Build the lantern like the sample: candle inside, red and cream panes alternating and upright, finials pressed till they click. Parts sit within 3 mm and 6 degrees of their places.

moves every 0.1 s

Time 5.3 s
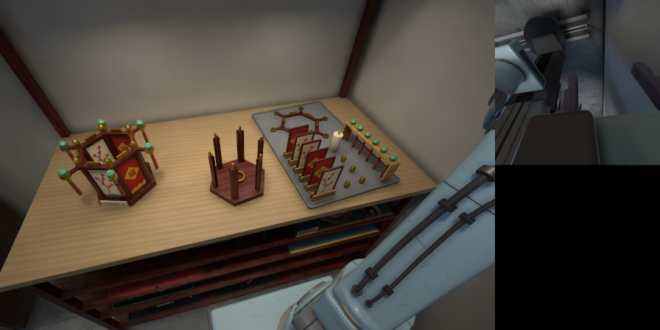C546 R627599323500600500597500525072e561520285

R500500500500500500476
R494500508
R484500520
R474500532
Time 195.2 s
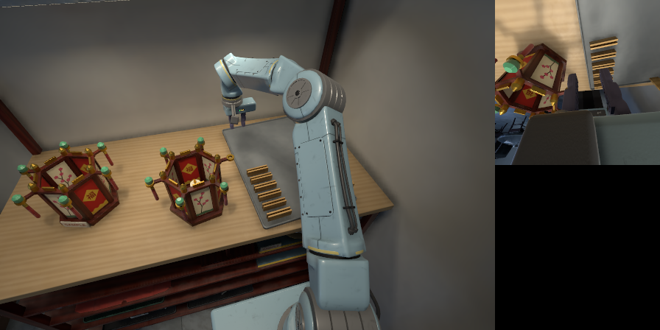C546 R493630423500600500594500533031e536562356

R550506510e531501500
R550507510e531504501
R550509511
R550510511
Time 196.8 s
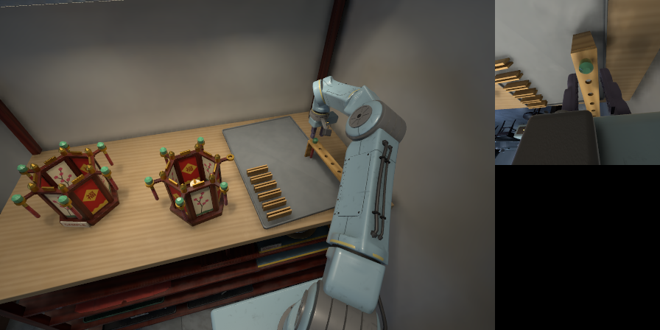C546 R569654438500600500594500533031e574582360

R500499500
hold
R500501500
R500503500
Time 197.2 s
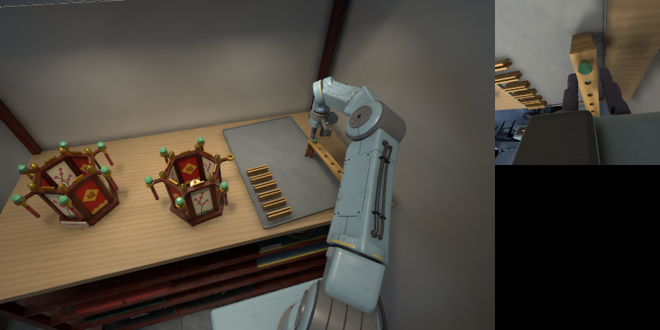C546 R569654438500600500594500533031e574582360

R500507500
R499512501
R499515501500500500495
R501512500
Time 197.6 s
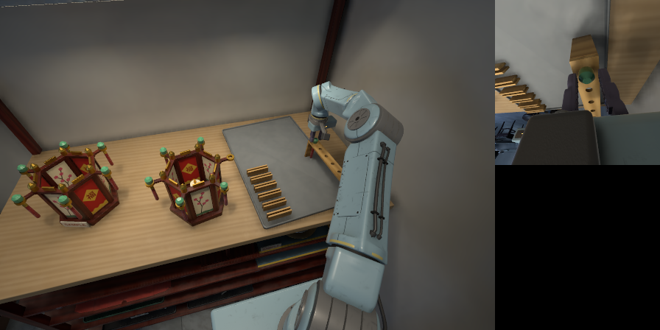C546 R569659439500600500594500533029e574584361

R502507500
hold
hold
R500500500500500500475
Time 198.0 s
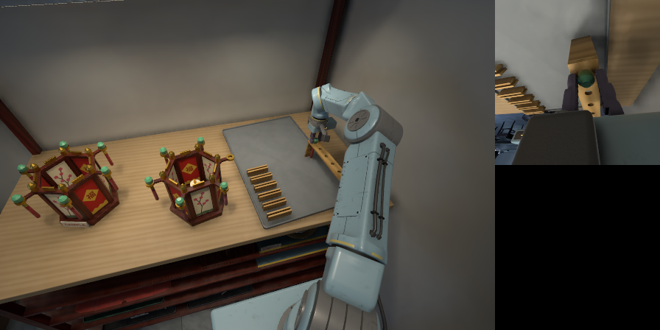C546 R569660439500600500594500533024e575586361

hold
R500500500
hold
hold
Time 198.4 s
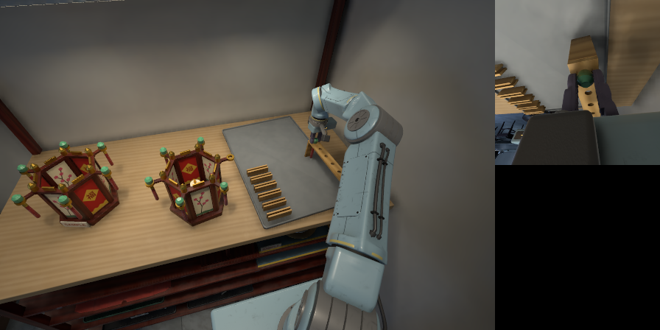C546 R570660439500600500594500533021e575586361

hold
R500485500
R500468500
R500455499e497481494
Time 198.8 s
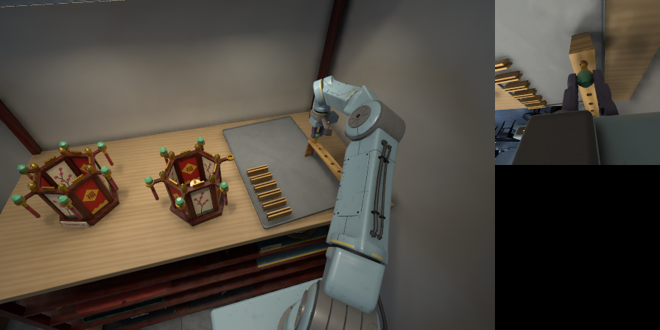C546 R570651439500600500594500533021e574582360

R500451500e495482494
R500451500e492482495
R496454498e490482495
R485461492e491477491
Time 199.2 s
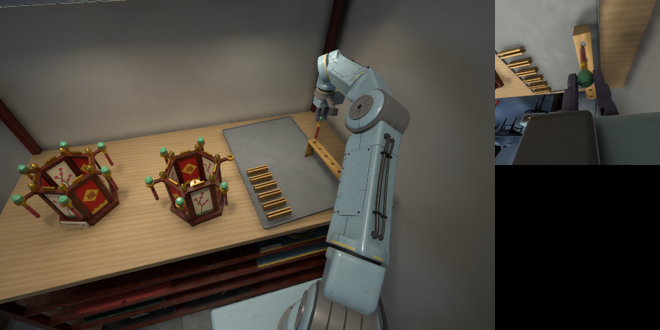C546 R568630438500600500594500533021e571574357

R472468486
R462473481
R458479479
R456483478
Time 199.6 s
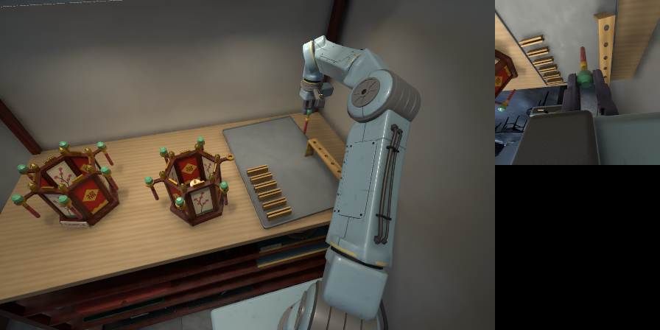C546 R551619429501600500594499533021e566560351

R454485477
R454487477e487479487
R453489477e487482489
R453490477e484484489
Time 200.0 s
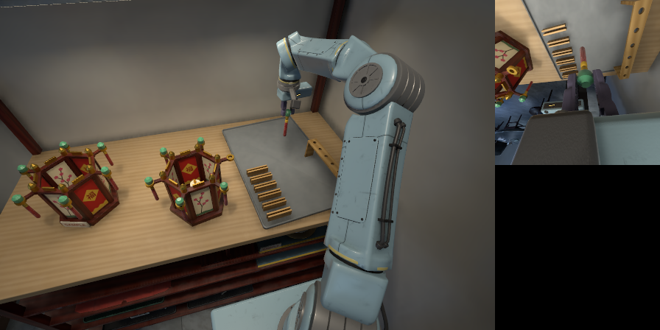C546 R533615420501600500594499533021e560551345

R453491477e482485490
R453493477e482487491
R452494476e481488492
R453496476e481491493
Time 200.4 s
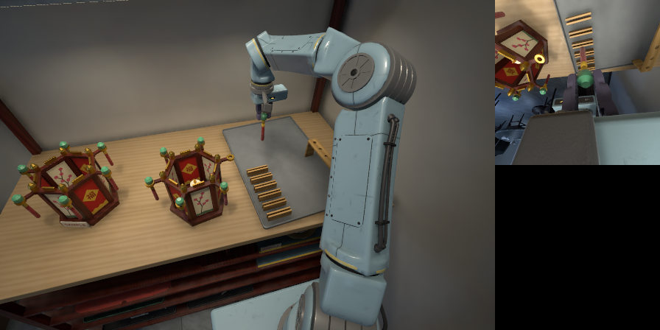C546 R513611410501600500594499533021e552544340

R453498476
R452501476
R454505477
R464512482
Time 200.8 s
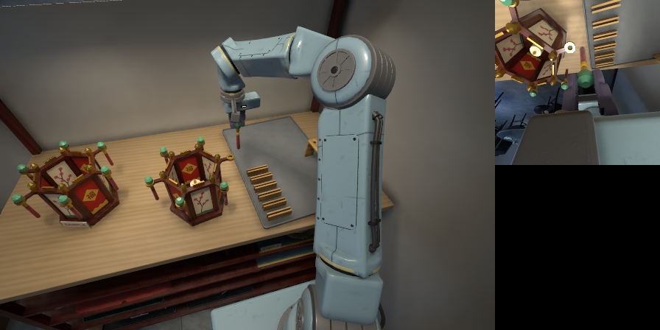C546 R490612398501600500594499533021e542542338

R475517488
R487513494
hold
hold
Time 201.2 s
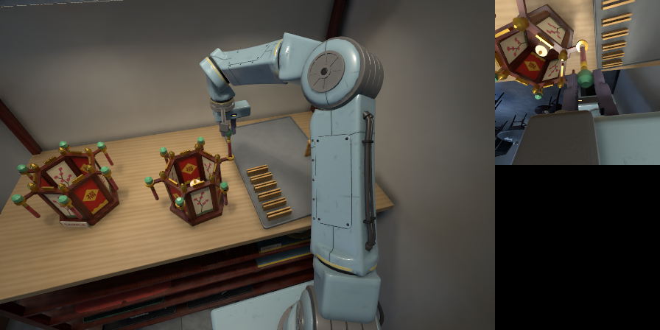C546 R485617396501600500594499533021e538543340

hold
R500502500
R500505500
R500513501e503506506
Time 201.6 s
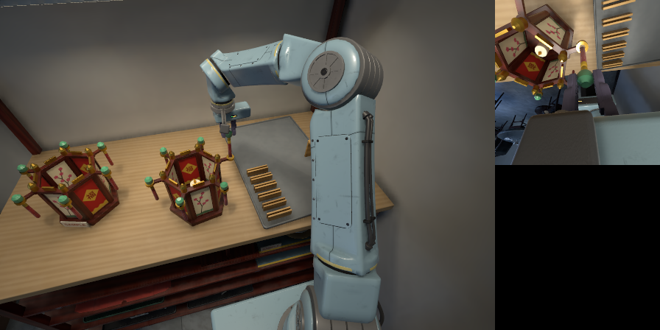C546 R485618396501600500594499533021e539543340

R500520501e503508509
R500529500e502510511
R500535499
R500535500
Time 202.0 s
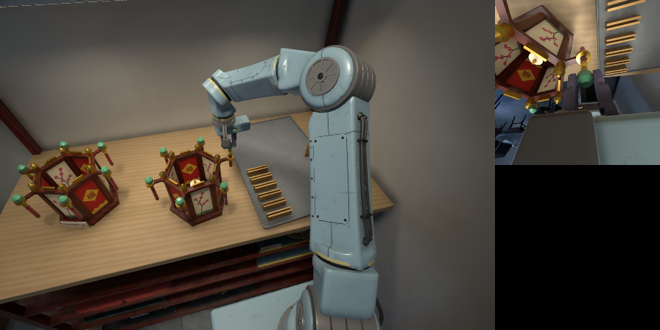C546 R485632396501600500594499533021e539547345

R500532500
R500523500
R500514500
hold
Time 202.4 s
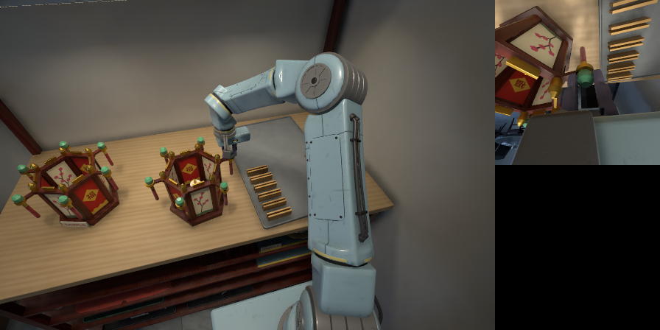C546 R485640396500600500594500533021e539551348

R500501500
hold
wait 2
R500500500500500500510
R500500500500500500509
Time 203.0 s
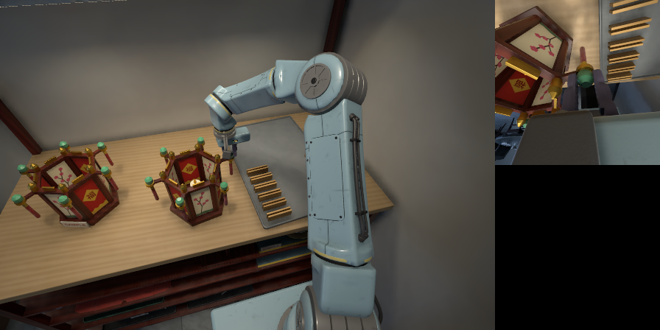C546 R485641396500600500594500533021e539552348

hold
hold
hold
hold
R500496500
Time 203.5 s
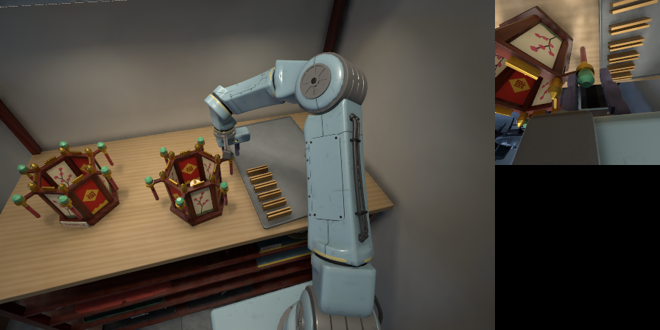C546 R485641396501600500594500533030e539552348

R499490499
R498474499
R498460497e502484485
R495456485e502479479
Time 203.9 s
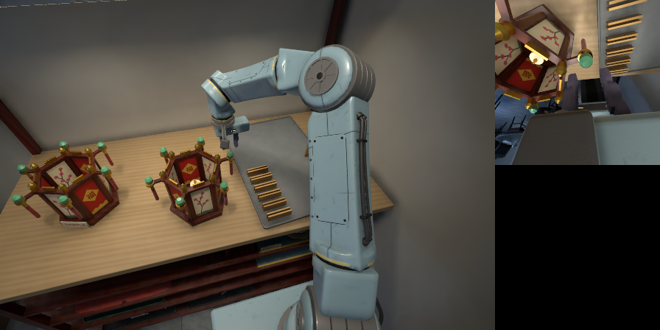C546 R484630395500600500594499533030e539547344

R491459472e500475473
R485467460e497474470
R483477454e496476470
R482483451e495479470
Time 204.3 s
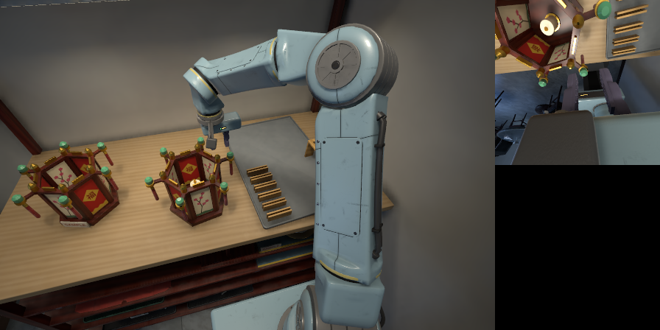C546 R479616379501600500594499533030e538536331

R482487449
R482491448
R481494448
R483496454499499500500
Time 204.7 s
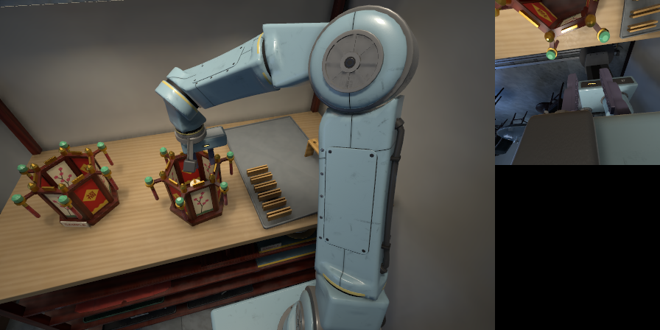C546 R471611357501600501595499533030e535528318

R487498463
R493499479
hold
R500500500500500500500
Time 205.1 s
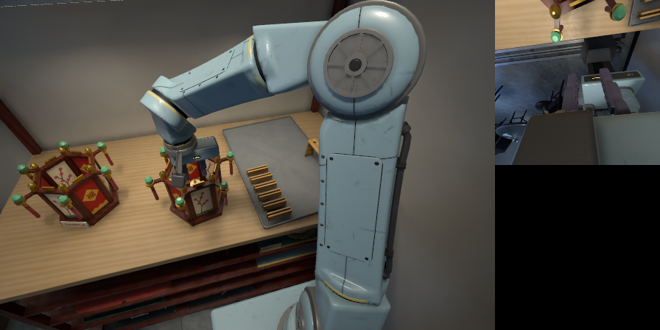C546 R467610346501600500594499533030e533525313

hold
hold
R500500501
hold
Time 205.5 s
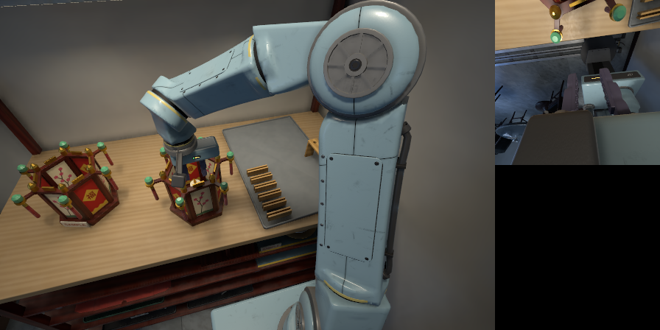C546 R467610346501600500594499533030e533525312

hold
hold
hold
hold
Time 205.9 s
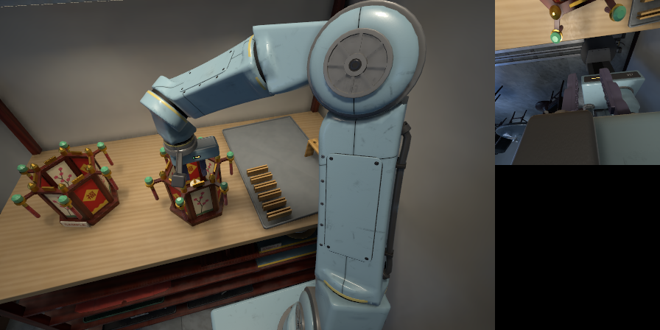C546 R467610346501600500594499533030e533525313

hold
hold
hold
hold
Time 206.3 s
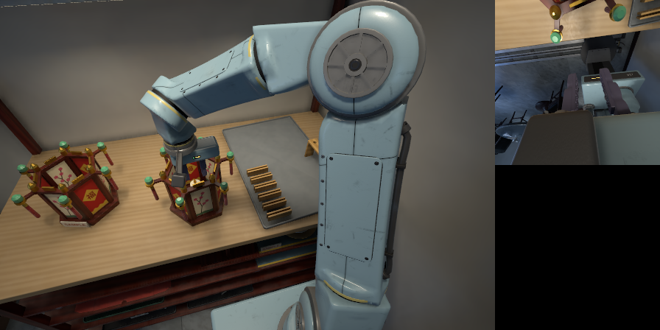C546 R467610346501600500594499533030e533525313

done
